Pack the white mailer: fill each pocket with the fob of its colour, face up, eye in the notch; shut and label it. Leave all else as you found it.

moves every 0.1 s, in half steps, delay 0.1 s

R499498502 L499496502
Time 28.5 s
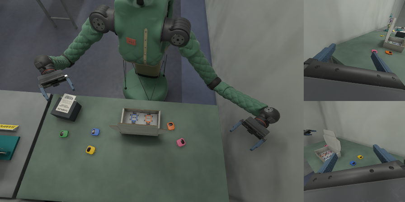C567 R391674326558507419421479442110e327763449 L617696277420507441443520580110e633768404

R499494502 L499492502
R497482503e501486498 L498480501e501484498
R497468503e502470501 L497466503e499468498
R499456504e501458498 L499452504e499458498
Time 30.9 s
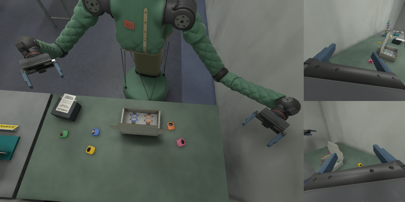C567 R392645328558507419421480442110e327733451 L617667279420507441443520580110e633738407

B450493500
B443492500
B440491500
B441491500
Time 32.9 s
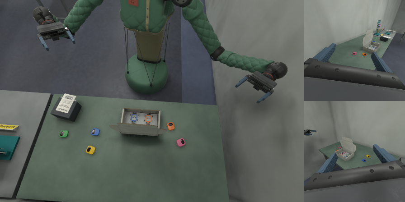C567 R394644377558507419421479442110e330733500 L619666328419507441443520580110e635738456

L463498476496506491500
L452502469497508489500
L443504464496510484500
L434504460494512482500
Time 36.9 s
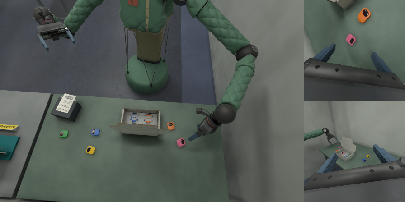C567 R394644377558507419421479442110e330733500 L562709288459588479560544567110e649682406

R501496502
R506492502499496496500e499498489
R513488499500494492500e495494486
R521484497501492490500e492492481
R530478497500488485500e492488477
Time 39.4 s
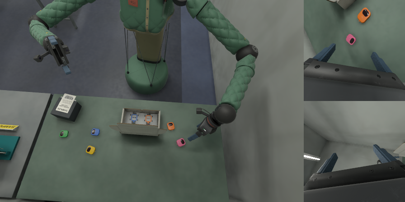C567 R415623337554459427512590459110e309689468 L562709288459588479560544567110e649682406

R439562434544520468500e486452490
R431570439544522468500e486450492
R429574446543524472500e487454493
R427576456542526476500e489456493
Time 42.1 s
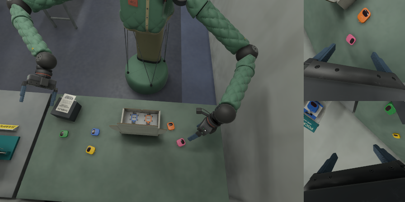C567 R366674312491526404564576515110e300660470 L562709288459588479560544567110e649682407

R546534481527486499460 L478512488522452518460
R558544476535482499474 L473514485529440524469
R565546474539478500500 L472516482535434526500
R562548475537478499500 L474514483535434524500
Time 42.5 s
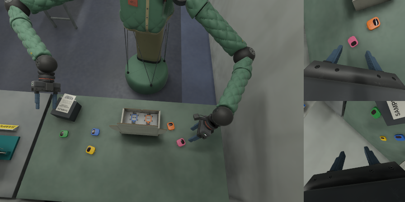C567 R377683307502548413561569540059e304656458 L556712285453586479521534591059e644688404

R562548477538476498500 L477512486534438521500e472520480
R563548479538474498500 L480514491532442521500
R563546481538474498500 L485512494525454517500
R563548481538474498500 L489512495520466511500
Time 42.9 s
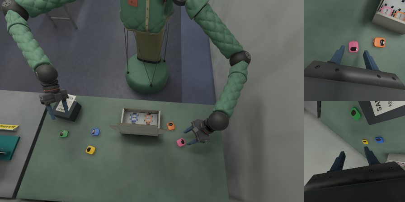C567 R389693302516568428553556564059e309653447 L552716281450584478479513597058e642690402

R561548481536474497500e553502417 L494506498513478507500
R561548481536472495500e560504412 L496502501507486504500
R558546484535472495500 L499498502
R557548488535470495500 L499496502500498500500
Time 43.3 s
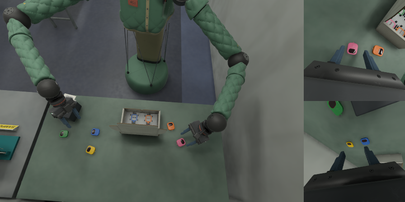C567 R403704297529584454538534586059e319652430 L550718280449583478460500592058e640693402

R553546489533472494500
R546538489528476495500 L499496504500500500500
R537532493524480496500
R528524497518484496500
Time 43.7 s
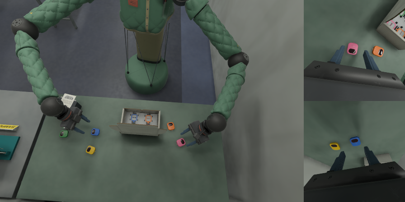C567 R416715294540591486518507598059e335658413 L550718280449583478460500591058e640693402

R517514498511490499500
R508504500506496500500
R501500502
hold
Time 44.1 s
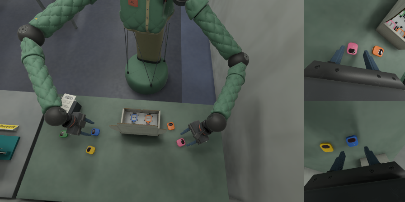C567 R419718293542591496512499599059e339659409 L550718280449583478460500591058e640692402

hold
hold
L491518496
L482540489
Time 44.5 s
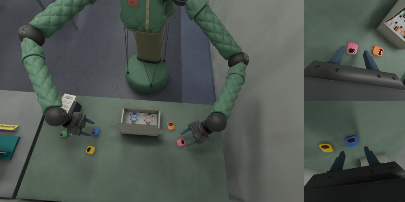C567 R419719293542591496512499599059e339659409 L550718280449583477460500591058e640693402

L480546489
L484538492
R499496502 L492530498
L498520501
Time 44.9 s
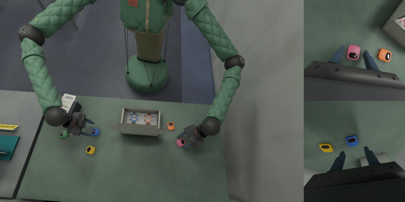C567 R419719293542591496512499599059e339659409 L547729278449583478460500592058e636697401

L499508502
L498500501
hold
L497496503500500500478
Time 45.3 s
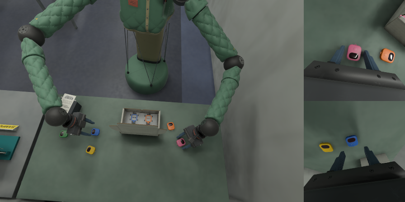C567 R419718293542591496512499599059e339659409 L547731278449583478460500591058e636698401

hold
L499496502
hold
hold
hold
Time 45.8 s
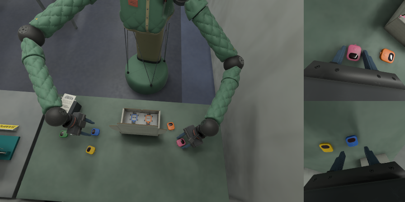C567 R419718293542591496512499599059e339659409 L547731278449583478460500591042e636698401

hold
hold
L499496502500500500492
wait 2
L499472504495506497500
L497448505488516491500
L496448509478538482500e493476478
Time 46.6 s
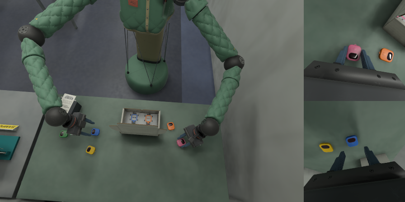C567 R419719293542591496512499599059e339659409 L547728278449583477463503593041e636698401

L493466513469556475500e493478480
L492476514464566472500e492482481
L490478516464568472500
L489480518464570470500
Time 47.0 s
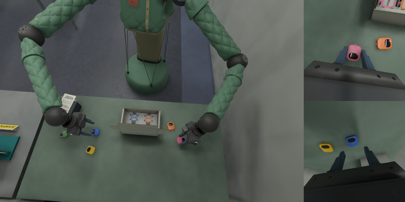C567 R419719293542591496512499599059e339659409 L545721280456587477507529595041e637692399

L487478519466570470500
L486480521467572469500
L484482523469572469500
L483484525470572472500
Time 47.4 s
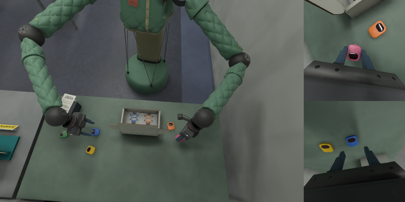C567 R419719293542591496512499599059e339659409 L543718284464590476561542567041e638688397

L483484526471574470500e497482487
L480486528471574470500
L478484527473572470500
L476486527475574469500
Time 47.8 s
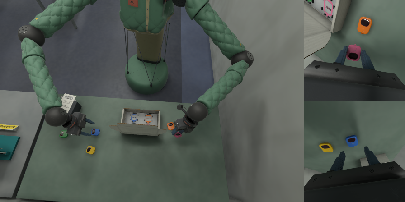C567 R419719293542591496512499599059e339659409 L539715289470592474593534514041e640683396

L474486528475576469500
L472488528475574469500
L472486528476574467500e487484480
L470486527478574467500
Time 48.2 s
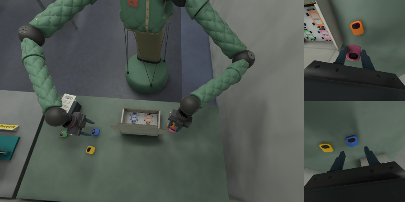C567 R419719293542591496512499599059e339659409 L533713295477593471589508456041e640680395

L469484525480574468500
L465488524480576466500
L465488522481574464500
L462488519482574464500
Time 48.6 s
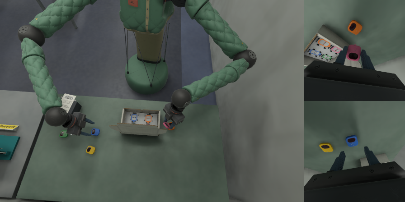C567 R419718293542591496512499599059e339659409 L526711300484593467550479416041e638676392

L461488515482574464500e473484470
L460488512481574464500e469480467
L460492510483574462500
L459496506483574462500
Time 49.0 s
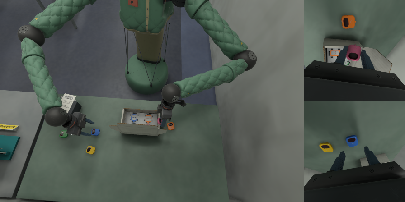C567 R419719293542591496512499599059e339659409 L518709303489592461491461409041e634672387

L456498501484574461500
L459502498484570461500
L460506494484570461500
L463510492484570459500
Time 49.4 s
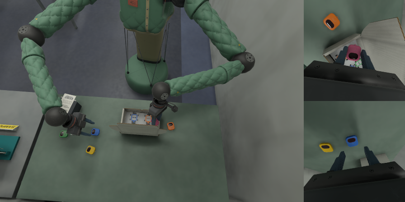C567 R419719293542591496512499599059e339659409 L509710302493589455434462435041e628668381

L465514491485570457500
L467516491486566459500e466482472
L471518490487558462500
L477514492489544470500
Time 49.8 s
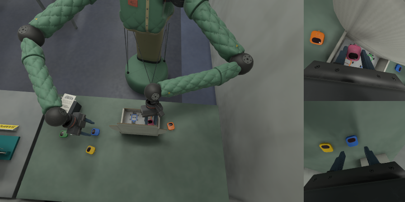C567 R419718293542591496512499599059e339659409 L502714300496585448403484481041e622664375

L483512495492534477500
L490506497495522486500
L494502500498512491500
L498498501
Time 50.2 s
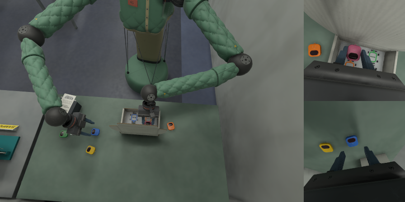C567 R419719293542591496512499599059e339659409 L499717298497583444400499504041e619662373

hold
L499498502498500499500
hold
hold
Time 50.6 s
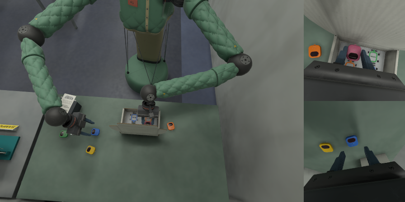C567 R419718293542591496512499599059e339659409 L498717298497583444400501505041e619662372

hold
R506520500 L500522500502502501500
R511542497e528528480 L499544498
R512550495500498500500e530528479 L499546498
R509544496e527528484 L501534498
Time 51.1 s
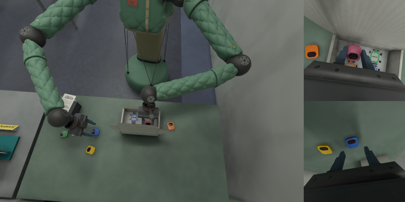C567 R421723293542591496512499599059e340661408 L498722298497583445400500506041e618665373

R506532502e522524487 L500522500
R501518502 L499512504
R499508504 L499504504
R499502502 L499500502
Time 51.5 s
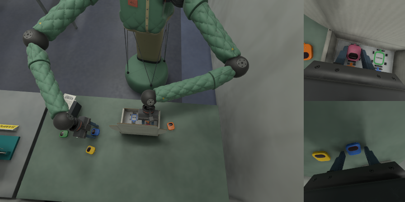C567 R422731292542591496511499599059e342664407 L498729297497583445400500506041e618667373

hold
R499498502500500500477 L499496502502500501510
L499496502502500501508
hold
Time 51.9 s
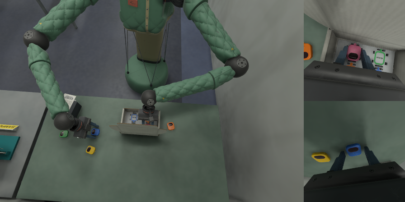C567 R422732292542591496511499599050e342665407 L498729297496583445400500506041e618668373

hold
hold
R499496502500500500492
hold
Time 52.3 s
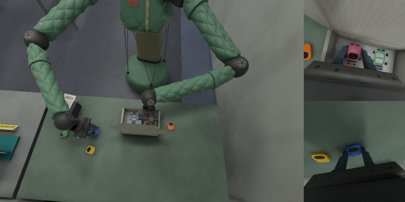C567 R422732292542591496511499599041e342665407 L498729297496584445400500506049e618668373

hold
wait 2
R505470503500504500500 L499470502
R513444507499514502500 L503442503500500500509
R537434516503534505500 L514422510501494502500
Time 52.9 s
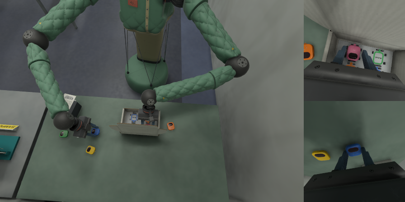C567 R423728292542591495514499599041e342664408 L498725297496584445400500506049e618667373

R563440527504554507500e505458487 L530424518503488503500
R577450531504564507500e513458481 L560446522506484502500
R581456532502566507500e521460476 L589476521510480503500
R586466533503568505500e530466471 L600498520512478501500
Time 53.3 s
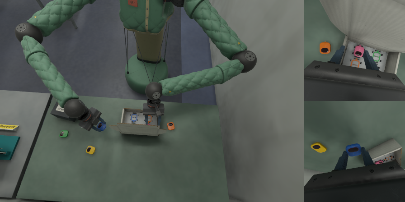C567 R439716298530593480557499582041e341652406 L511712302501586449400498495058e628660378

R588470534501568502500e540490467 L599506516510478501500
R588480534500568500500e546522467 L585516514509482498500
R590486536496570499500e556526461 L571526514509484498500
R585498537494568498500e563514457 L547524510507488498500
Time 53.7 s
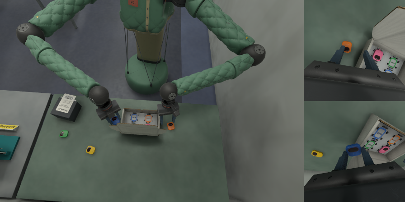C567 R456712304517594469588500548041e346650402 L529715304507589455402499482058e637659385

R583510538494564498500 L530516506504492499500
R571520537494556498500 L511508505
R553526533494546498500
R531520523494530498500 L498496501
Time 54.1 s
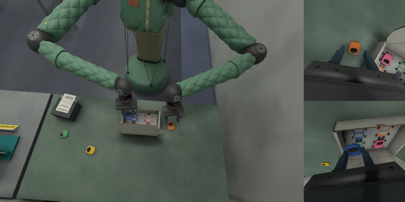C567 R473715312502592461600501506041e359653393 L535719305509590458403499477058e640660389

R521512516496518499500
R510504509498510499500
hold
hold
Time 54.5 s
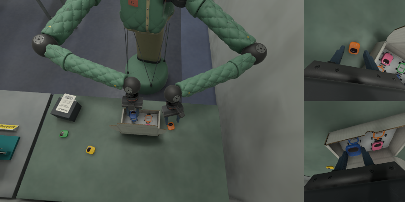C567 R477718314497591458600500493041e364656391 L535719305510590458403499477058e640660389

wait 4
R498496501
hold
R497496503
hold
hold
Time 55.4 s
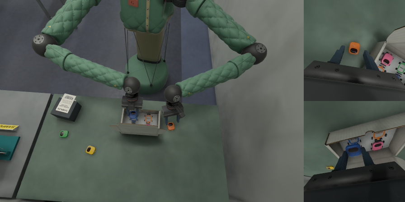C567 R477718314497591458600500493041e364656391 L535719305509590458403499477058e640660389

R499524502 L499518496501500498500
R501546504e513528497 L499538489502500499500
R501548504e513528497 L497546487
R501532502500500500500e513522497 L499540489e483514487
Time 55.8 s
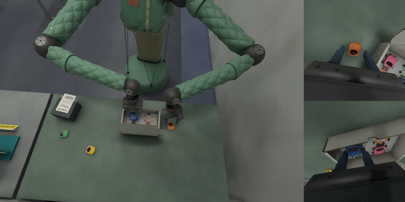C567 R477725315497591458600500493041e365660391 L534726303510591459403500477058e638662387

R501522504 L499528496
R499514504 L500516500
R499506504 L499508504
hold
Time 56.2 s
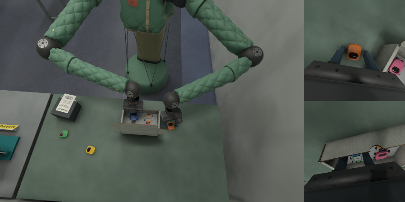C567 R477730315497591459600500493041e365662391 L535732302510591459403500477058e638663387

R499498502
R499498502500500500510 L498496501500500500478
R499496502500500500508
L499496502
R498496501
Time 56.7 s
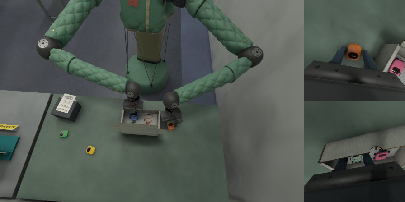C567 R477730315497591459600500493049e365662391 L534732302510591459403500477041e637663387

hold
hold
L498496501500500500492
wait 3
R499472502 L497472503500502500500
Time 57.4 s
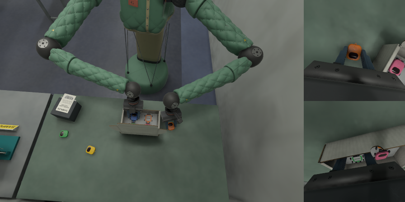C567 R477730315497591459600500493049e365662391 L534732302510591459403500477041e637663387

R498444501500500500509 L492444506500504500500
R488428499502500499500e497468497 L473424516501512498500
R471432492505502497500e487468503 L453422523501522498500
R442444483506508491500e467482516 L429432527501528498500
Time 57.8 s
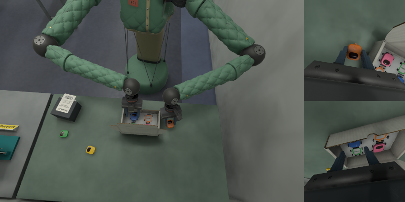C567 R475718314497592460600500493058e364657391 L530720304507591459401501484041e638660387

R418470481510516484500e451508530 L416454528501528498500
R403486476514524477500e442518539 L404476528500522500500
R402496478513528474500 L406500527500514500500
R402502478513532474500 L421518527499510502500
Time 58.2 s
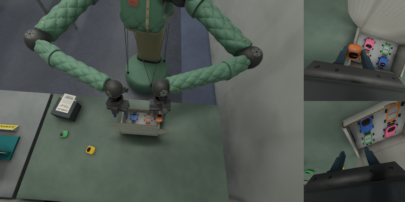C567 R458713309505594468597488479058e353655398 L512712309501591458400501501041e631657380

R404502479515532473500 L440524524498508501500
R406500479517534474500e462522535 L462520517498506501500
R404500479517536474500 L476514512499504502500
R406498479519536474500
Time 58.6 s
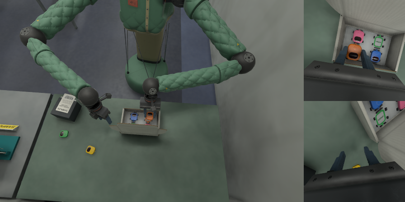C567 R437714304517596476584474453058e341660408 L501717313498590457400501507041e623661375

R404500479521538475500
R403498476524540473500
R407498478526538474500e493516513
R403496476525540476500e497510505 L499498502
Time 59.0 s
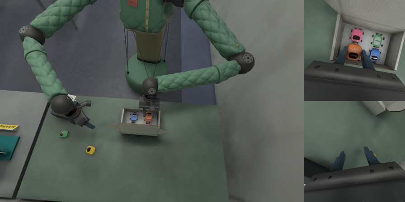C567 R413714298533594487557470424058e333665416 L500718313497591458400500507041e622662375

R405496477527540476500e501512502
R406502479529540477500
R408504482528538480500 L499496502
R404506481528536480500
